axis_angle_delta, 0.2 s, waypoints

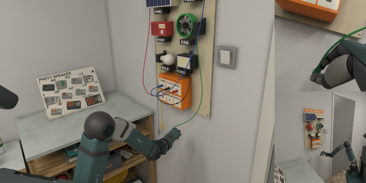R 618 -237 806, 78 -7 -62, 45 -63 63, 0, tips 16 37 124, 16 56 125, 7 45 62. Base. Camera -365 -377 1454, 88 30 -36, 30 -95 -7

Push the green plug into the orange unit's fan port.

position: 0.5 3.3 2.8; rotation: -0.71 -0.65 0.27 12.8; thumb: 0.1 1.9 -0.8; index: 0.3 -1.9 -0.8; middle: 0.0 0.0 0.0
base: 0.0 0.0 0.0
